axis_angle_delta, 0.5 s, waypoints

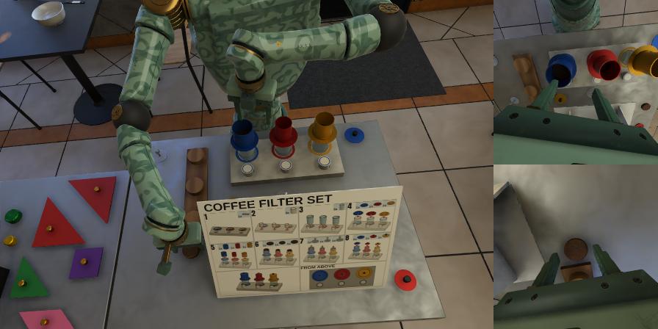R 584 -344 34, 0 0 -100, -16 -99 0, 64. L 352 -86 216, -1 0 -100, 49 87 0, 66. Base. Camera 867 -176 838, -52 5 -85, 24 97 -9

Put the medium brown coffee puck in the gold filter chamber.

right position: 0.0 0.1 -1.6; gripper: 5.4
left position: 0.0 0.0 0.0
base: 0.0 0.0 0.0
